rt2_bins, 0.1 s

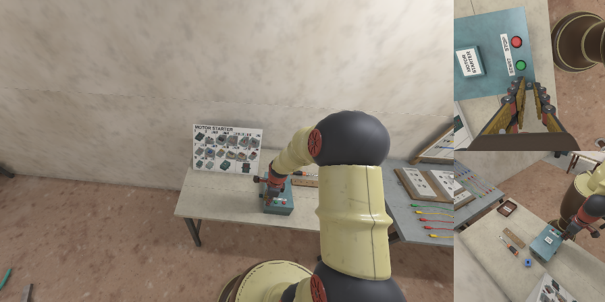R 459 -50 123, -1 0 -100, -96 29 1, 15. Base. Camera 55 186 972, 66 -4 -75, -6 -100 0

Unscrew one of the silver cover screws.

0 129 127 128 128 127 83 227 128 128 128
